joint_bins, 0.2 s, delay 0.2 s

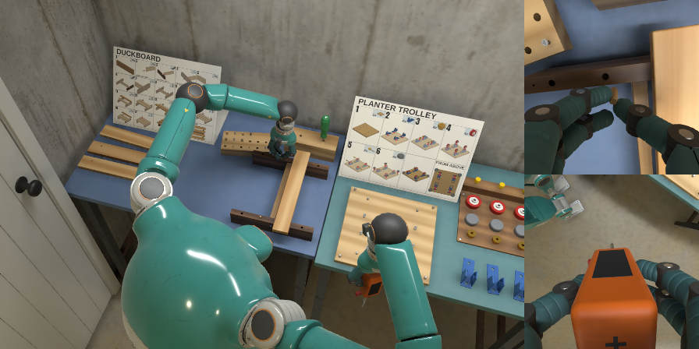R joints 134 102 -89 129 128 -102 83, 256 -300 392, 3 0 -100, 89 -46 3, 35, tips 0 -25 144, 12 27 146, -12 28 146. L joints 94 56 -99 82 -81 71 -28, 529 263 105, 1 8 -100, 34 -94 -7, 0, tips 0 10 145, 12 -8 147, -12 -5 145. Torso joints 489. Base. Camera -256 -487 1483, 40 43 -81, 73 -69 -1

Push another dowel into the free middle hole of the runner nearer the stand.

128 129 128 128 128 128 127 41 128 128 128 128 128 128 128 128 128 125 130 129 126 128 125 123 0 128 128 128 128 128 128 128 128 128 128 128 128 128
